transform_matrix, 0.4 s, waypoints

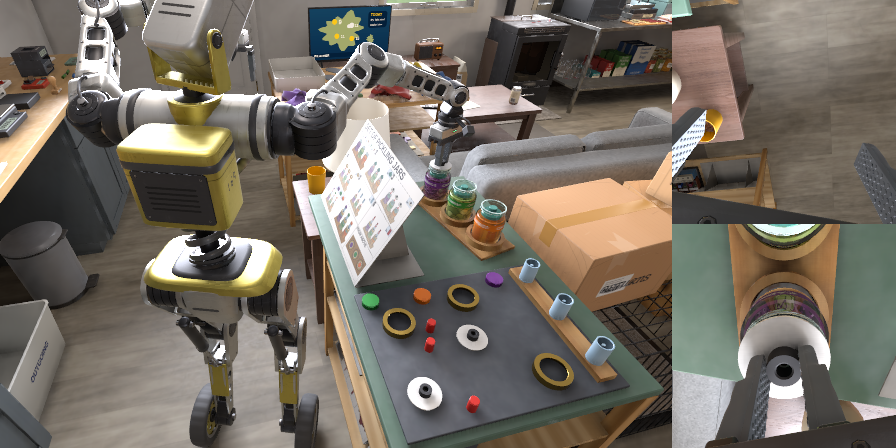R 449 -556 933, 0 0 -100, -71 71 0, 23. L 478 86 1155, 0 0 -100, 0 100 0, 110. Base. Camera -659 -343 1530, 78 8 -62, 11 -99 1
right matrix: -0.709 -0.705 -0.003 0.449 -0.705 0.709 -0.001 -0.556 0.003 0.001 -1.000 0.933; gripper: 0.023
left matrix: -1.000 -0.001 0.001 0.478 -0.001 1.000 0.000 0.086 -0.001 0.000 -1.000 1.155; gripper: 0.110
base: 0.000 0.000 0.000

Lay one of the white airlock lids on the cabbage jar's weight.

right matrix: -0.709 -0.706 -0.002 0.449 -0.706 0.709 -0.002 -0.555 0.003 0.000 -1.000 0.927; gripper: 0.000
left matrix: -1.000 -0.001 0.001 0.478 -0.001 1.000 0.000 0.086 -0.001 0.000 -1.000 1.156
